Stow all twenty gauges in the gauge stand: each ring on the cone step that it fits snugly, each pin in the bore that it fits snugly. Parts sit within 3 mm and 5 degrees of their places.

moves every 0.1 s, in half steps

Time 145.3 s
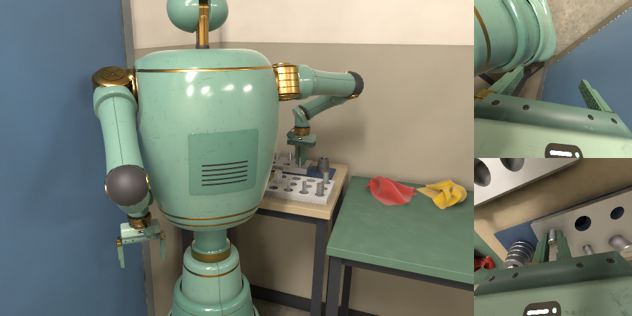C519 R566640650499600500411499546016e595550596 L422672513500600498404499472110e438583452

R499498498500500500513
hold
R500500500
R500492500
R500480500
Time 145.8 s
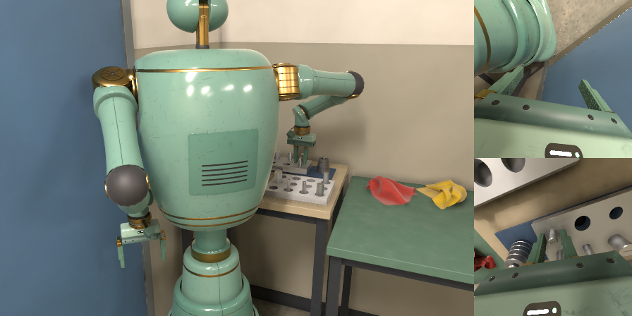C519 R566639650499600500411499546028e596549596 L422672513500600498404499472110e438583452

R499466498
R499458496
R501456483498500501500
R500460462496500501500
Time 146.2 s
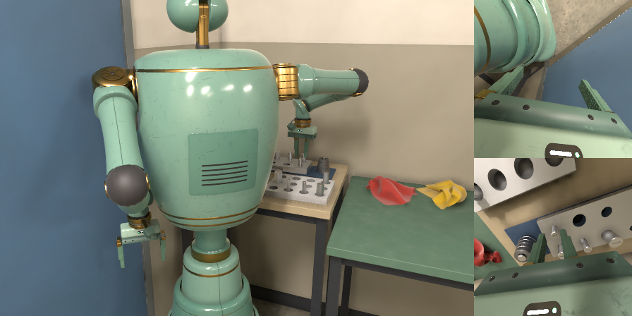C519 R566630647498600499411499546028e598547592 L422672513500600498404499472110e438583452

R497468438494500502500
R492480416493500504500
R489490401491500505500
R489496390491500505500
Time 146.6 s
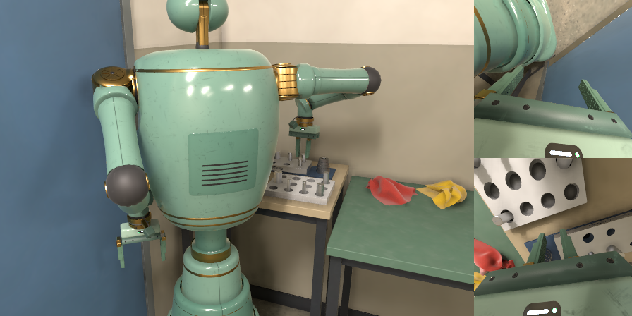C519 R565626628496600495411499546028e604544581 L422672513500600498404499472110e438583452

R488500386491500505500
R489506388489500506500e521492434
R489508390489500506500e515494436
R489510388489500506500e512490435
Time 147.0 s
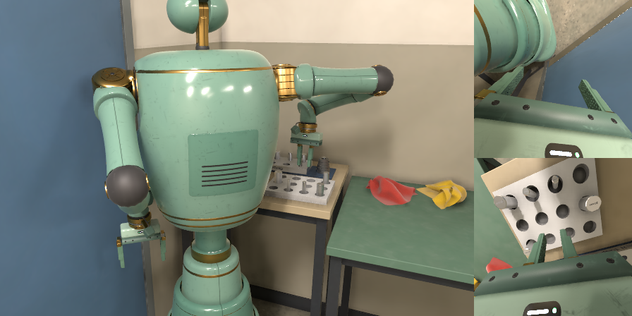C519 R562627604492599489411498546028e609542566 L422672513500600498404499472110e438584451

R488510392491500505500e508486441
R489512403490500503500e505486452
R490510425492500502500e503492463
R493504452e501494472
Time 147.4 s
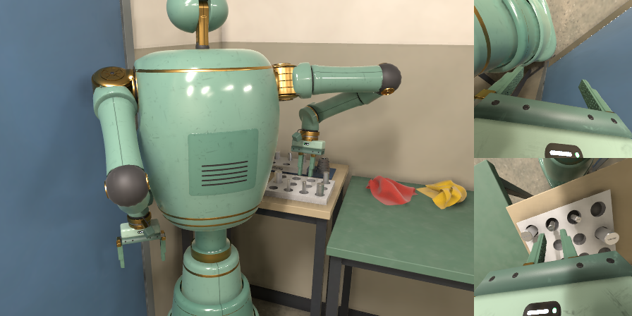C519 R560629586490598484411499546028e610539555 L422672513500600498404499472110e438583452

R496502474497500503500e500494487
hold
R499500498
hold
hold
